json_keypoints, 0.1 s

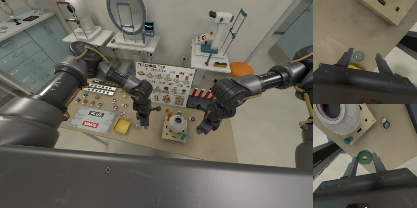R 336 -226 1024, 0 0 -100, 80 -59 0, 44. L 384 91 949, 0 0 -100, -99 -14 0, 67. Base. Camera 120 5 1581, 54 4 -84, 7 -100 0
{"right": {"points": [336.5, -226.0, 1144.1, 310.8, -207.5, 1024.1, 361.9, -245.3, 1024.1]}, "left": {"points": [383.6, 91.6, 1069.3, 340.7, 85.1, 949.3, 426.6, 97.7, 949.3]}, "base": [0.0, 0.0, 0.000]}

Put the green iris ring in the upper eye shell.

{"right": {"points": [360.6, -166.5, 1168.9, 336.7, -149.1, 1049.0, 383.9, -183.9, 1048.9]}, "left": {"points": [386.1, 141.9, 1042.1, 343.2, 135.4, 922.1, 429.1, 148.0, 922.2]}}
